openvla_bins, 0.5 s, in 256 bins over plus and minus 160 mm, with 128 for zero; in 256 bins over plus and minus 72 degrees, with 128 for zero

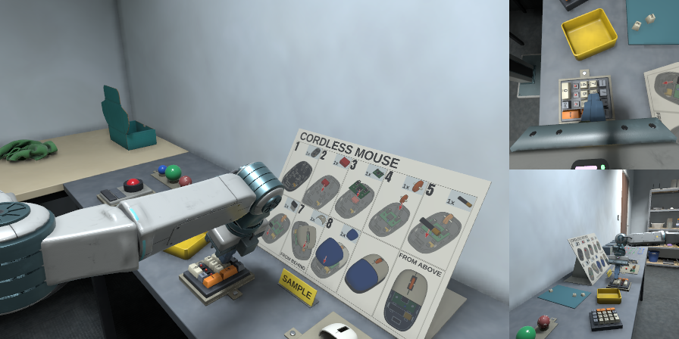R -62 181 756, -30 67 68, 76 -26 59, 0. Camera 505, -1 -93 -38

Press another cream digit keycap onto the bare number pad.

128 118 125 127 128 129 0
